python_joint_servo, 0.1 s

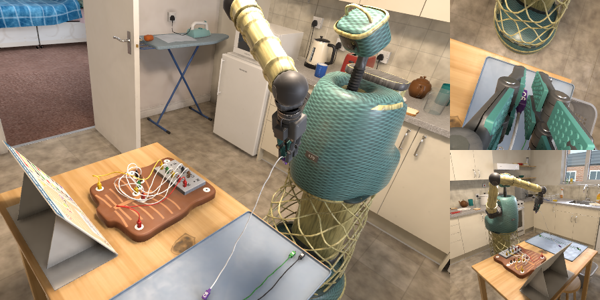R joints 142 15 61 104 -24 -83 57, 519 86 373, -35 -4 -94, -11 99 0, 11. Torso joints 513. Base. Camera 1241 535 846, -61 -60 -51, -75 65 12
arm.servo_j([2.476, 0.261, 1.058, 1.817, -0.415, -1.444, 0.993])
arm.gripper.move(0.011)
torso.move(0.513)
base.move(0.000, 0.000, 0.000)

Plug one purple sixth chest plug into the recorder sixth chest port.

arm.servo_j([2.530, 0.260, 1.061, 1.770, -0.471, -1.440, 0.991])
arm.gripper.move(0.006)
